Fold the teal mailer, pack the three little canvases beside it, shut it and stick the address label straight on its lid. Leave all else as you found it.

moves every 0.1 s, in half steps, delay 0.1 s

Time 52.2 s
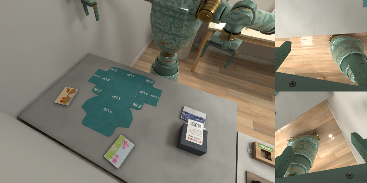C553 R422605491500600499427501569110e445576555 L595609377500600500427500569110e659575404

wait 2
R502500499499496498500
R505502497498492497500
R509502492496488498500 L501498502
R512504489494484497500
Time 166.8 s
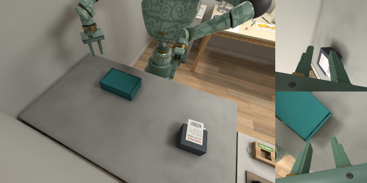C553 R444618404507598483412498452036e433568485 L542618360469550419518587546030e621553397

hold
hold
hold
hold
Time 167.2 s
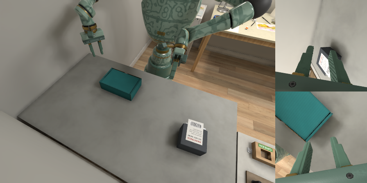C553 R444618404507598483412498452036e433568485 L542618359469550419518587547030e621553398

hold
hold
R501504502 L501504502e504518500
R501516502e499522498 L501516502e523558501
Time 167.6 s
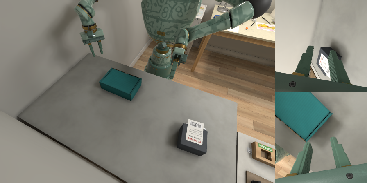C553 R444618404507598483412498452036e433568485 L542618359469550419518587547030e621553398

R500532500e498542497 L500532500e533596502
R502544499e496552498 L502546499e530610504
R500550500e496552498 L502552499500500500500e524608505
R498544501e494546497 L500544500500500500500e516592504
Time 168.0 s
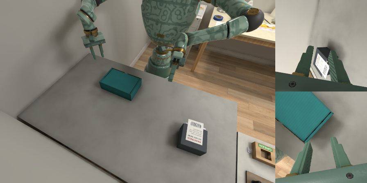C553 R444625404507598483412498452036e433576485 L541625359469550419518586547030e626571398

R501542502e494546497 L501542502e514586504
R500538500e494544497 L501538502e511578503
R500538500502500499500e494542497 L500538500e509578504
R501536502e492542498 L500538500e507580505
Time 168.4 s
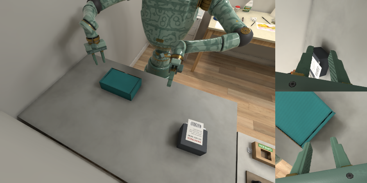C553 R444635404507598483412498452036e431586485 L541635359469551419518586547030e629590399

R501536502500500500500e490542499 L501536502e508582507
R501534502e488542500 L501534502e508588509
R500522500e488538500 L501524502e506586510
R500506500498500501500 Le503566514
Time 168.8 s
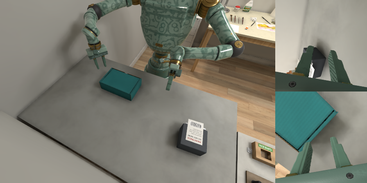C553 R444643404507598484412498452036e429596484 L541643359469550419518586547030e631609401

L501498502
hold
hold
hold
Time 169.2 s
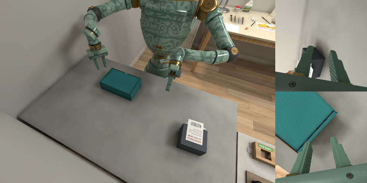C553 R444643404507598483412497452036e428598484 L542643359469550419518587547030e631617402

L538494474
L578486451
L595484441
L593484440
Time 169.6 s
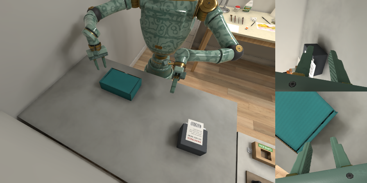C553 R444644404507598483412498452036e428598484 L549643354469550419518587547030e639613404

L590482440
L589484442
L587498439500498500500
L575516439
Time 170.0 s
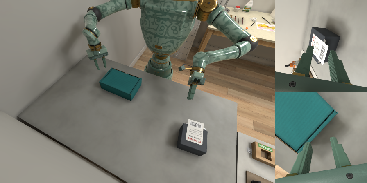C553 R444644404507598483412498452036e428598484 L569639340469550419518587547030e654604410

L544552447
L512576461
L497556479
hold
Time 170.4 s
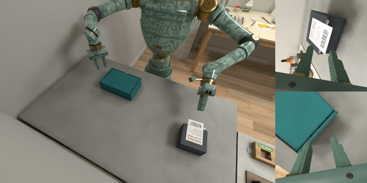C553 R444644404507598483412498452036e428598484 L579649328470550419517586547030e655605411

hold
hold
hold
hold
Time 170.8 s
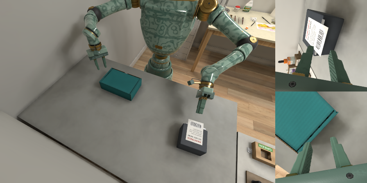C553 R444644404507598483412498452036e428598484 L579652328470550419517587547030e654606411

L492510482e484502488
L484520463
L479518452499502498500
L480510454
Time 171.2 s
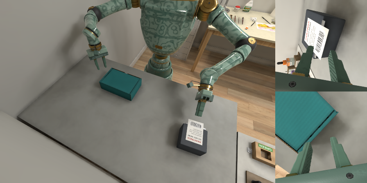C553 R444644404507598483412498452036e428598484 L577654323470550419517587547030e651607409

L489500472
L498498492
hold
L501500502500500500470
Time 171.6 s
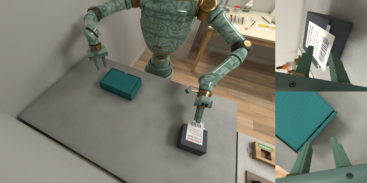C553 R444644404507598483412498452036e428598484 L574655317469550419519587546030e645609406

hold
hold
hold
hold
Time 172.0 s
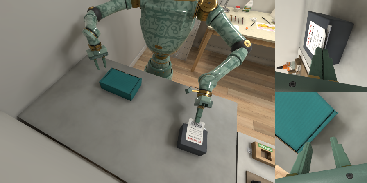C553 R444644404507598483412498452036e428598484 L574655317469550419518587546000e645609406

hold
L503480510
L503456517
L492426530
